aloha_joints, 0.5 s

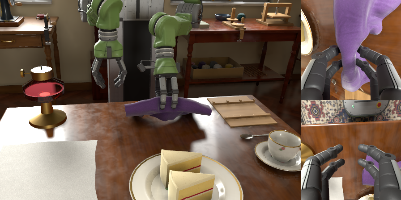R joints -7 -43 57 93 128 137 47, 343 -163 866, 0 0 -100, 3 100 0, 31, tips 18 -24 146, 18 23 146, -18 23 146, -18 -23 147. L joints -34 -27 50 75 14 -92 60, 464 9 827, 42 -2 -91, -91 2 -42, 14, tips 18 15 147, 18 -15 147, -18 -15 147, -18 15 148. Torso joints 747. Base. Camera 1274 -225 1247, -88 20 -43, 20 98 3
[-0.587, -0.463, 0.877, 1.301, 0.247, -1.602, 1.046, 0.11, 0.018, 0.015, 0.147, 0.018, -0.015, 0.147, -0.018, -0.015, 0.147, -0.018, 0.015, 0.148, -0.128, -0.750, 1.003, 1.624, 2.241, 2.390, 0.826, 0.24, 0.018, -0.024, 0.146, 0.018, 0.023, 0.146, -0.018, 0.023, 0.146, -0.018, -0.023, 0.147, 0.747, 0.000, 0.000, 0.000]

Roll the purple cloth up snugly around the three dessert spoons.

[-0.692, -0.543, 0.733, 1.458, -0.275, -1.160, 1.143, 0.00, 0.018, -0.008, 0.136, 0.018, 0.015, 0.131, -0.018, 0.013, 0.132, -0.018, -0.016, 0.131, -0.128, -0.749, 1.001, 1.623, 2.242, 2.389, 0.827, 0.24, 0.018, -0.023, 0.146, 0.018, 0.023, 0.146, -0.018, 0.023, 0.147, -0.018, -0.023, 0.147, 0.748, 0.000, 0.000, 0.000]
